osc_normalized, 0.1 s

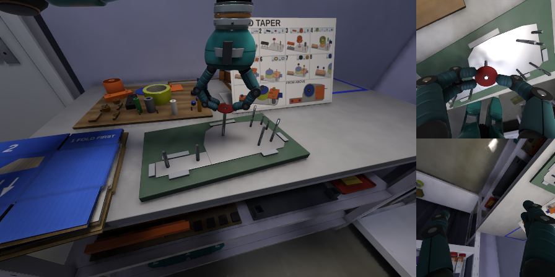R 344 -250 275, 32 -12 -94, 35 94 0, 126, tips 0 -75 146, 12 74 147, -12 74 147. L 458 142 99, 0 0 -100, 26 -97 0, 30, tips 0 25 130, 12 -22 131, -12 -22 131. Base. Head 28 40. Camera 183 40 253, 68 36 -64, 47 -88 0

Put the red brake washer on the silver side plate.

[0.000, 0.000, 0.000, 0.000, 0.000, 0.000, -1.00, 0.000, 0.000, 0.000, 0.000, 0.000, 0.000, 0.000, 0.000, 0.000, -0.003, -0.001, -0.050, 0.000, 0.000, 0.000, 0.76, 0.000, 0.000, 0.000, 0.000, 0.000, 0.000, 0.000, 0.000, 0.000, 0.000, 0.000, 0.000, 0.000, 0.000]
